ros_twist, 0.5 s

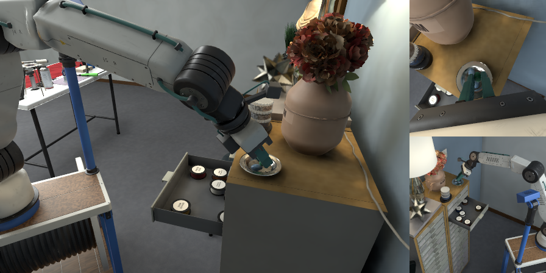R 739 524 218, 6 60 -80, 99 -11 -1, 16. Camera 1087 184 519, -76 44 -47, 49 87 2

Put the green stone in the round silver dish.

twist: {linear: {x: 0.000, y: 0.000, z: -0.008}, angular: {x: 0.01, y: -0.01, z: 0.00}}
gripper: {position: 0.023}
